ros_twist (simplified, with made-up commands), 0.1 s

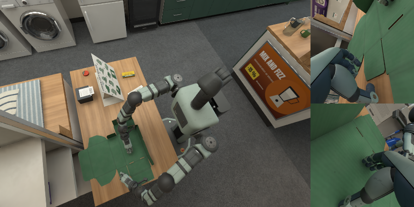R 481 8 12, 6 3 -100, -2 100 2, 81, tips 13 -10 103, 18 89 104, 4 90 105, -11 90 102. L 579 210 15, 30 -11 -95, -44 86 -25, 27, tips 13 -11 91, 13 -65 91, 5 -37 62, -9 -34 55. Base. Camera 452 197 1197, -23 -35 -91, -93 36 9

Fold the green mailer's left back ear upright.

right_twist: {linear: {x: 0.000, y: 0.000, z: 0.000}, angular: {x: 0.00, y: 0.00, z: 0.00}}
right_gripper: {position: 0.072}
right_thumb: {thumb_x: 0.001, thumb_y: -0.016, thumb_z: -0.011}
right_index: {index_x: 0.000, index_y: 0.000, index_z: 0.000}
right_middle: {middle_x: 0.000, middle_y: 0.000, middle_z: 0.000}
right_ring: {ring_x: 0.000, ring_y: 0.000, ring_z: 0.000}
left_twist: {linear: {x: 0.011, y: 0.007, z: -0.002}, angular: {x: 0.00, y: 0.00, z: 0.00}}
left_gripper: {position: 0.028}
left_thumb: {thumb_x: 0.000, thumb_y: 0.000, thumb_z: 0.000}
left_index: {index_x: -0.002, index_y: -0.020, index_z: 0.008}
left_middle: {middle_x: 0.000, middle_y: 0.000, middle_z: 0.000}
left_ring: {ring_x: 0.000, ring_y: 0.000, ring_z: 0.000}
cmd_vel: {linear: {x: 0.000, y: 0.000}, angular: {z: 0.00}}
